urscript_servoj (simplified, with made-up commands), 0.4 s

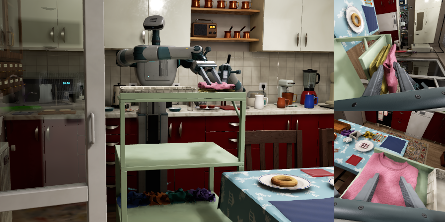R joints 93 -6 -90 64 51 -65 -115, 826 197 1207, 72 20 -67, 26 -96 0, 60. L joints 33 49 -23 119 37 -50 121, 733 288 1213, 90 -34 -26, 28 0 96, 34. Torso joints 840. Base. Camera 2793 -467 1301, -97 20 -12, 20 98 1
right: servoj([1.6230, -0.1065, -1.5767, 1.1198, 0.8835, -1.1377, -2.0154])
right: rq_move(136)
left: servoj([0.5841, 0.8522, -0.3995, 2.0773, 0.6529, -0.8703, 2.1097])
left: rq_move(187)
set_torso([0.840])
set_base([0.000, 0.000, 0.0000])

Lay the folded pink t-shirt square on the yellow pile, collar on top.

right: servoj([1.6200, -0.1083, -1.5769, 1.1122, 0.8876, -1.1349, -2.0201])
left: servoj([0.5094, 0.9090, -0.3473, 2.1519, 0.6618, -0.8638, 2.1400])
set_base([0.000, 0.000, 0.0003])
